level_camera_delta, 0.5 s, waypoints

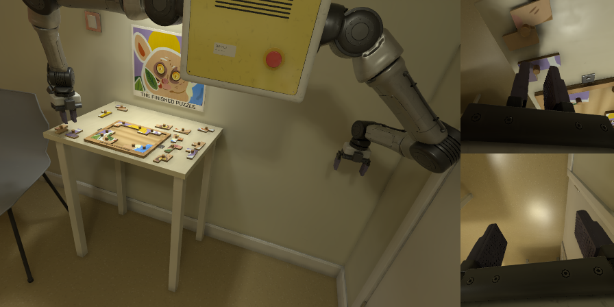R 566 533 947, 0 100 0, 98 0 -21, 94. L -587 518 1041, 1 100 0, 69 0 72, 22. Base. Camera 1340, 7 49 87, 99 -14 0

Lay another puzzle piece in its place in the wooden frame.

R500500500 L456516512500465500500 B500500500
